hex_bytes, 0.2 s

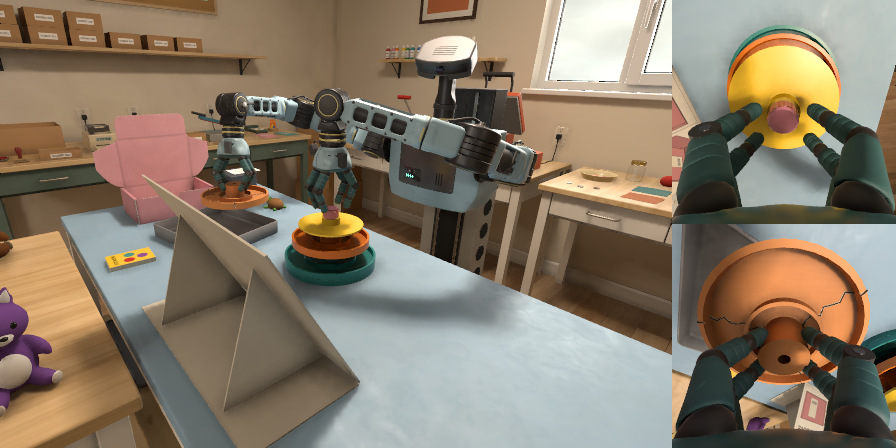R -282 300 1044, 0 98 -19, 100 -1 -8, 31, tips 18 -23 130, 19 25 131, -19 24 131, -19 -25 131. L -5 280 848, 0 100 -1, 83 0 56, 44, tips 19 31 131, 19 -30 131, -19 -31 131, -19 30 131. Base. Camera 438, 1 37 93, 100 -2 0

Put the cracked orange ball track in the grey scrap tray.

7416D89148327FD8D9DA280080080080080080080080080080080080070189675E7FD7FF81C9708008008008008008008008008008007F17FF800800800
